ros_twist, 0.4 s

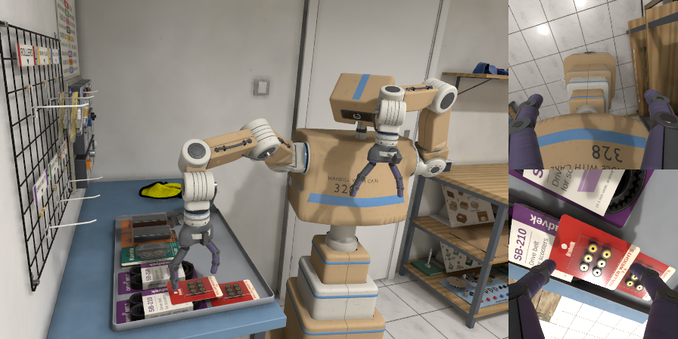R 430 -566 65, 0 0 -100, -58 82 0, 96, tips 0 -56 147, 0 56 147. L 281 -42 238, 0 0 -100, 0 -100 0, 126, tips 0 75 146, 0 -74 147. Base. Camera 1189 -555 566, -95 15 -28, 13 99 7

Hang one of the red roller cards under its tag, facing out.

right_twist: {linear: {x: -0.001, y: 0.008, z: 0.001}, angular: {x: 0.00, y: 0.00, z: 1.74}}
right_gripper: {position: 0.096}
right_thumb: {thumb_x: 0.000, thumb_y: 0.000, thumb_z: 0.000}
right_index: {index_x: 0.000, index_y: 0.000, index_z: 0.000}
left_twist: {linear: {x: 0.000, y: 0.000, z: 0.000}, angular: {x: 0.00, y: 0.00, z: 0.00}}
left_gripper: {position: 0.126}
left_thumb: {thumb_x: 0.000, thumb_y: 0.000, thumb_z: 0.000}
left_index: {index_x: 0.000, index_y: 0.000, index_z: 0.000}
cmd_vel: {linear: {x: 0.000, y: 0.000}, angular: {z: 0.000}}
